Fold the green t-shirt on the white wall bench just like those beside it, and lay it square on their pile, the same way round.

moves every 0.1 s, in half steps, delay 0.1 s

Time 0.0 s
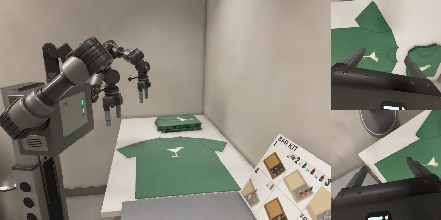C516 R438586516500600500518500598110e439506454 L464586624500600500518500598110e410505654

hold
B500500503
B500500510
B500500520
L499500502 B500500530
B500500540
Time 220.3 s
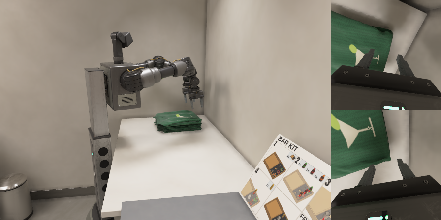C516 R561617694512599506598487517064e534531633 L551617742507600501598493517064e486534740

R464452485503500510506 L460452485498500513506
R464454485503500510500 L461454486498500513500
R464454485503500510500 L459454487498500513500e487452500
R464454485504500507500e506462465 L459452487499500511500e484444501
R463454486504498507507e503456466 L457452488499500511506e482448503
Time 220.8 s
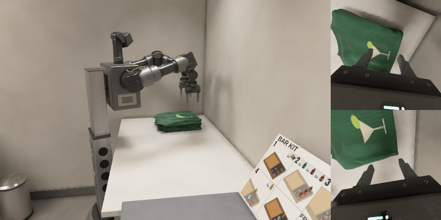C516 R552606690505599509598494517070e536524626 L542606739497600499598503517070e484526741

R460452485505498509500e501460468 L457454488497500511500e483452499
R462454484505500509500 L457454488497500511500e482452497
R462456484503500510500 L457456488497500511500e482450495
R462456484502500508506 L457456488497500511506e480452495
R460456485504500507500 L455454488499500511500
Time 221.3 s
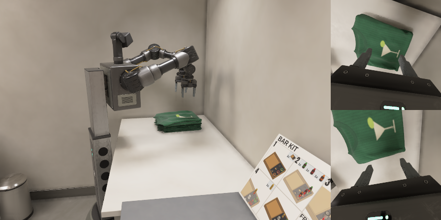C516 R542593686497599513598500517083e537513616 L530594735487599497598514517082e477510741

R460456483505500509500 L453454489499500511500e479456494
R460456483505498509500e499472469 L452456487497500511500e479454492
R460456483505498509506e493460469 L452458487498500513506
R460456483504500507500e491462469 L452456487497500511500
R460458483502500508500 L451458489499500511500e474458491
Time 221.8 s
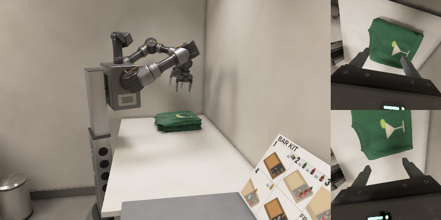C516 R532583682491598517598506518089e537507609 L519583732478597496596522517088e472500740

R460460483503500510500 L451460489499500511500e474458489
R460460483505500509500 L453462489499500511500e478464490
R464466483504500507500 L460466491498500509500e481472493
R471470486502498506500 L466470491498500509500e481472491
R476478490502498506500 L471478494498500507500e484474488
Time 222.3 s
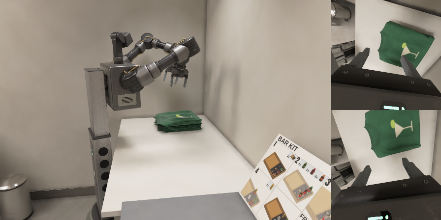C516 R522572677484597520598512519089e536502601 L507573729470595495594531517088e465490738

R479482494501500504506 L476482497498502507507e486480489
R486488494 L482488497e490488495
R491492496501500502500 L489492497e495492497
R495496497
hold
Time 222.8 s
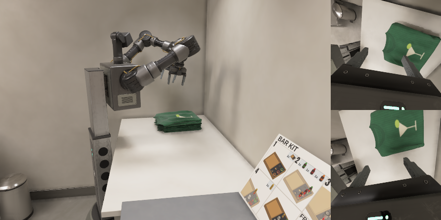C516 R518569676482596521597514519095e536501598 L503570729467594494593534516095e462486737

R500500500 L500500500
hold
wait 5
R502500499
hold
hold
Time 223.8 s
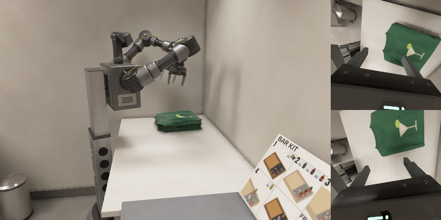C516 R519570676482596521597514519095e536501598 L503570729467594494593534516095e462486737

hold
hold
hold
hold
hold
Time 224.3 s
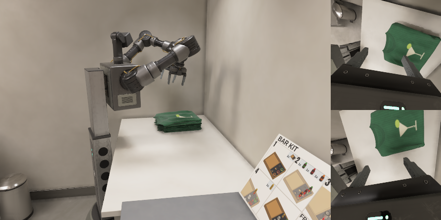C516 R519570676482596521597514519095e536501598 L503570729467594494593534516095e462486737

hold
hold
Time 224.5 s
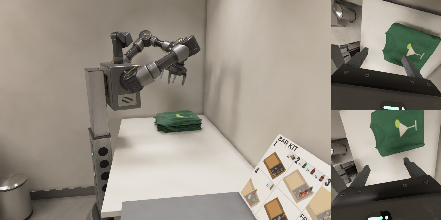C516 R519570676482596521597514519095e536501598 L503570729467594494593534516095e462486737

hold
hold
hold
hold
hold
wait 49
done
